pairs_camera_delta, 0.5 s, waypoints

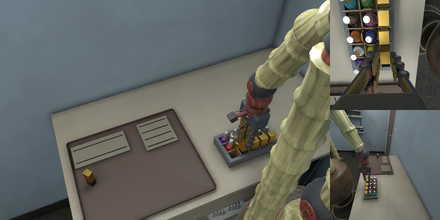R 286 108 1084, 3 65 76, 38 70 -61, 20. Base. Camera 1011, -3 -65 -76

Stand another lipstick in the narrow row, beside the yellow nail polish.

position x=+1 y=+11 z=+12 rotation rx=+0.0 ry=+0.0 rz=+0.0 grip=+15
